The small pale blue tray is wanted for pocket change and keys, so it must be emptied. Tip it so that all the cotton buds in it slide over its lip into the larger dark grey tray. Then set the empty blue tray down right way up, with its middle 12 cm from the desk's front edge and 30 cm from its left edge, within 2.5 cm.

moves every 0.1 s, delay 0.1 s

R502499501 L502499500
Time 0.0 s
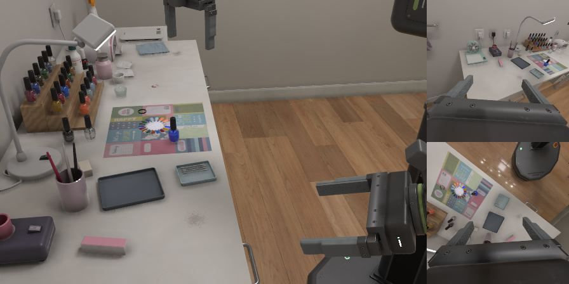C532 R487578481500600500574500432110e515522549 L534600363414539534535496593110e635601389

R502501501 L502502500
R502508501e499514499 L501509500e499508499
R502517501e500522499 L501517500e498517499
R502522501e499529499 L501522500e499521499
R501523501e499531499 L501523500e499520500
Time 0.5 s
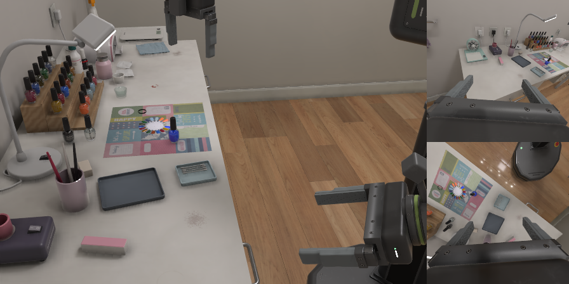C532 R487586481500600500574500432110e515530549 L534608363414539534535496593110e635607389

R502522501e499529499 L502522500e499520500
R502516501e499521499 L502517501e498519499
R502507501e499512499 L502509500e497515498
hold
hold
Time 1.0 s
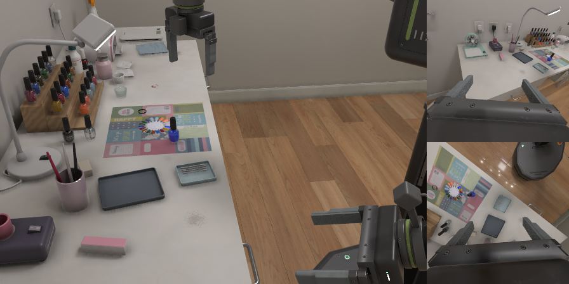C532 R487593481500600500574500432110e515537549 L534616363414539534535496593110e635616389

hold
hold
R502501501
R501507501498497499500
R500514500496493497500
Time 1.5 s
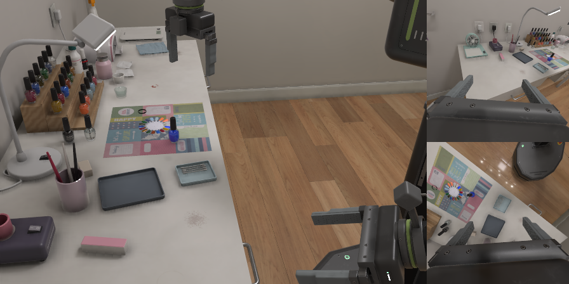C532 R486596481502600498576497435110e515538549 L534615362414539534535496593110e635616389

R500524499493488496500
R499534498490484495500
R498542498488480496500
R498548497486477498500
R499549498484476501500
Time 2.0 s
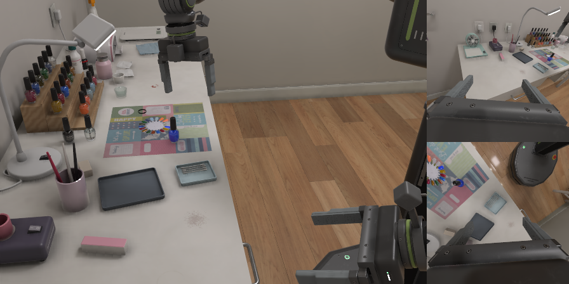C532 R485615480512597481591482464110e519557551 L534615363414539534535496593110e635616389

R500549498484476504500
R502549500485477506500
R504547501487479507500
R505541501489480509500
R504534500490481510500
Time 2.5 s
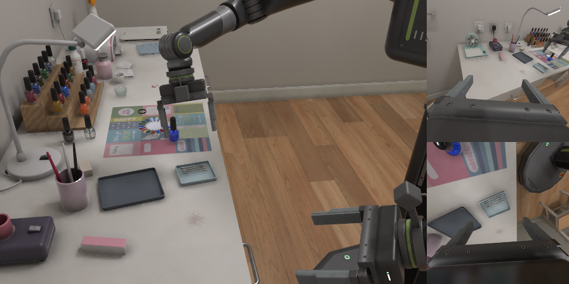C532 R486644479515591460599490513110e530578551 L534615363414539534535496593110e635616389

R503523500492484509500
R502512499495489508500
R501504499498495505500
hold
hold
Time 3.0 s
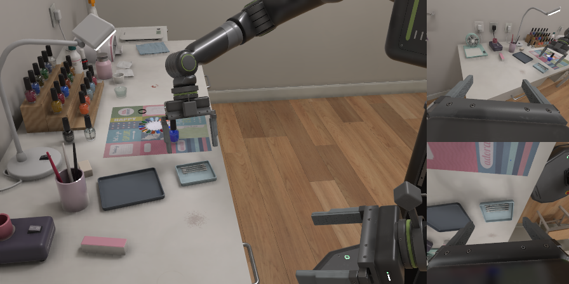C532 R486649479512589456596500527110e533583550 L534616363414539534535496593110e635616389

R501498500500500500500
hold
R502504498
R502513496
R502520495500499500500
R503523494
R503522495500500500497
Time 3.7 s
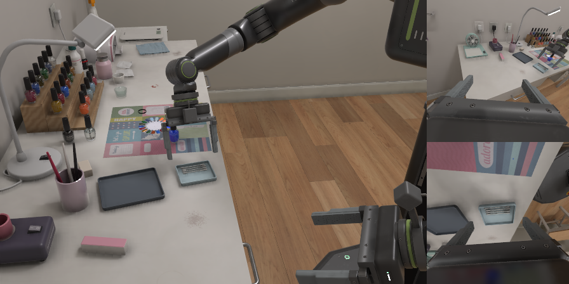C532 R486656477513589456596500528110e535591545 L534615363414539534535496593110e635616389

R502517496
R502510497500500500497
R502504499
R501500500501500500497
R501499501501500500497
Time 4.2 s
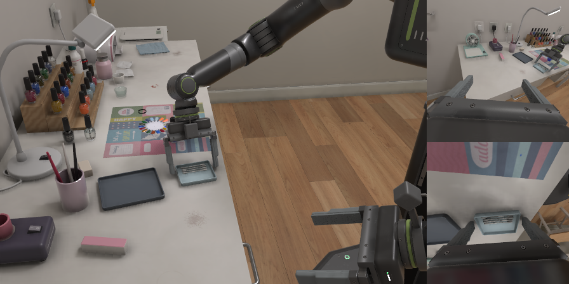C532 R487663476513589457596499528106e537595541 L534615363414539534535496593110e635616389

R501498500500500501497
R501499500500500501497
R501499500500500500497
R501499500500500500497
R501499501500500500497
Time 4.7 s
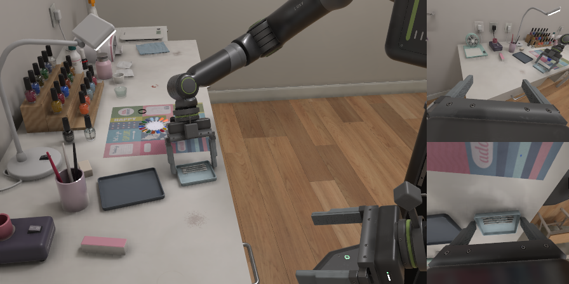C532 R487663476513589457596500528098e537595541 L534615363414539534535496593110e635616389

R501499501500500500497
R501499500500500500497
R502498500500500500497
R502499500500500500497
R501499500
